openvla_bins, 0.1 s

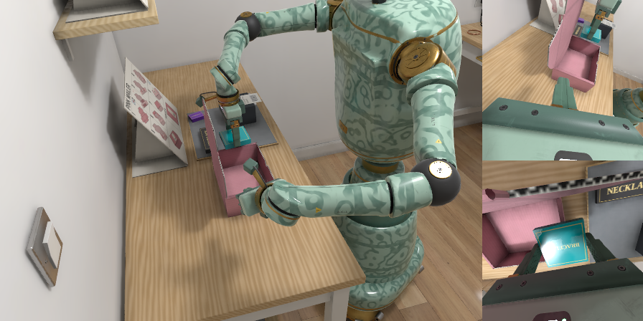R -26 -81 1264, 10 80 59, -28 -55 79, 83. L 19 79 974, -32 -2 95, 89 -33 30, 0. Base. Camera 819, -9 -79 -60

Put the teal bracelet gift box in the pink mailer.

131 141 113 128 129 129 181 128 128 128 128 128 128 0 128 128 128
